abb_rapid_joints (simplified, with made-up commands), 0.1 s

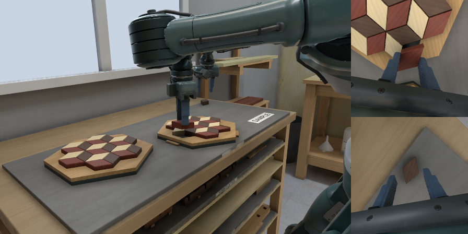R joints 89 36 -104 48 -93 72 -121, 638 -397 86, 16 -17 -97, -71 -70 0, 51. L joints 82 27 -91 96 82 -86 -58, 459 79 85, 0 0 -100, -80 61 0, 35. Torso joints 430. Base. Camera 40 715 314, 55 -79 -28, -82 -57 -2
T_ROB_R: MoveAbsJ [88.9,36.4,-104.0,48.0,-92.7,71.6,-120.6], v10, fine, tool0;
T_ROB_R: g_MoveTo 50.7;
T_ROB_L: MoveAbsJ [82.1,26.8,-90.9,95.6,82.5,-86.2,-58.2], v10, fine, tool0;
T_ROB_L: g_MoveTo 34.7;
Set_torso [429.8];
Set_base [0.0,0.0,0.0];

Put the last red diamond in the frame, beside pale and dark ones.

T_ROB_R: MoveAbsJ [88.9,36.5,-104.2,48.4,-93.1,71.4,-119.9], v20, fine, tool0;
T_ROB_L: g_MoveTo 0.3;
